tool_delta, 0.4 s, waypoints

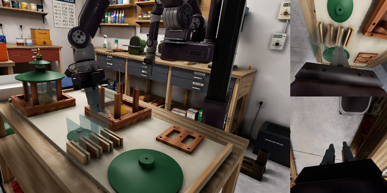R 50 263 1356, 0 100 0, -26 0 -97, 28. L -144 235 562, 25 95 -17, 66 -4 75, 3. Base. Camera 1175, 2 31 95, 100 -7 0

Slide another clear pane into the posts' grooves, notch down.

R500500500500500500500 L514526427507505529497 B500500500
